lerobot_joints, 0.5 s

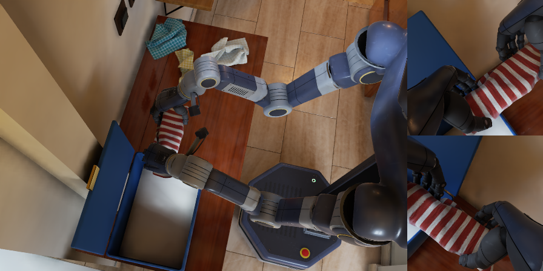R joints -14 45 -3 82 7 -91 13, 587 -19 203, -8 18 -98, 98 18 -4, 63, tips 16 2 124, 21 82 125, 4 80 125, -13 77 122, -28 76 109. L joints -9 36 6 94 10 -88 -1, 580 101 206, 7 -21 -98, -98 18 -10, 49, tips 19 -4 124, 21 -70 126, 4 -66 126, -13 -63 122, -28 -61 109. Torso joints 620. Base. Camera 401 413 1233, 7 -37 -93, -97 -23 2
{"right_j1.pos": -13.9, "right_j2.pos": 45.2, "right_j3.pos": -3.4, "right_j4.pos": 81.5, "right_j5.pos": 7.3, "right_j6.pos": -90.6, "right_j7.pos": 13.0, "right_grip.pos": 66, "right_thumb_x.pos": 16.1, "right_thumb_y.pos": 2.2, "right_thumb_z.pos": 124.2, "right_index_x.pos": 21.0, "right_index_y.pos": 81.6, "right_index_z.pos": 125.3, "right_middle_x.pos": 4.4, "right_middle_y.pos": 79.9, "right_middle_z.pos": 125.2, "right_ring_x.pos": -13.0, "right_ring_y.pos": 77.4, "right_ring_z.pos": 121.9, "right_little_x.pos": -27.6, "right_little_y.pos": 76.1, "right_little_z.pos": 109.3, "left_j1.pos": -9.3, "left_j2.pos": 36.1, "left_j3.pos": 6.2, "left_j4.pos": 94.2, "left_j5.pos": 10.4, "left_j6.pos": -88.0, "left_j7.pos": -0.8, "left_grip.pos": 51, "left_thumb_x.pos": 18.5, "left_thumb_y.pos": -4.1, "left_thumb_z.pos": 124.4, "left_index_x.pos": 20.8, "left_index_y.pos": -70.1, "left_index_z.pos": 125.9, "left_middle_x.pos": 3.7, "left_middle_y.pos": -66.4, "left_middle_z.pos": 126.1, "left_ring_x.pos": -13.2, "left_ring_y.pos": -62.9, "left_ring_z.pos": 122.2, "left_little_x.pos": -27.9, "left_little_y.pos": -61.0, "left_little_z.pos": 109.5, "t1.pos": 620.0, "forward.pos": 0.0, "left.pos": 0.0, "turn_left.pos": 0.0}

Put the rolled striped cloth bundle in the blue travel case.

{"right_j1.pos": -13.8, "right_j2.pos": 45.5, "right_j3.pos": -3.4, "right_j4.pos": 81.2, "right_j5.pos": 7.5, "right_j6.pos": -91.0, "right_j7.pos": 13.0, "right_grip.pos": 51, "right_thumb_x.pos": 16.7, "right_thumb_y.pos": 28.4, "right_thumb_z.pos": 122.3, "right_index_x.pos": 20.9, "right_index_y.pos": 70.6, "right_index_z.pos": 124.2, "right_middle_x.pos": 4.5, "right_middle_y.pos": 70.7, "right_middle_z.pos": 123.2, "right_ring_x.pos": -12.7, "right_ring_y.pos": 72.9, "right_ring_z.pos": 120.7, "right_little_x.pos": -27.6, "right_little_y.pos": 75.9, "right_little_z.pos": 109.3, "left_j1.pos": -9.3, "left_j2.pos": 36.2, "left_j3.pos": 6.1, "left_j4.pos": 94.2, "left_j5.pos": 10.4, "left_j6.pos": -88.1, "left_j7.pos": -0.9, "left_grip.pos": 36, "left_thumb_x.pos": 16.7, "left_thumb_y.pos": -33.5, "left_thumb_z.pos": 121.4, "left_index_x.pos": 20.2, "left_index_y.pos": -54.3, "left_index_z.pos": 121.8, "left_middle_x.pos": 4.6, "left_middle_y.pos": -57.3, "left_middle_z.pos": 122.8, "left_ring_x.pos": -12.1, "left_ring_y.pos": -58.4, "left_ring_z.pos": 120.2, "left_little_x.pos": -27.9, "left_little_y.pos": -61.0, "left_little_z.pos": 109.5, "t1.pos": 620.1, "forward.pos": 0.1, "left.pos": 134.2, "turn_left.pos": 0.0}
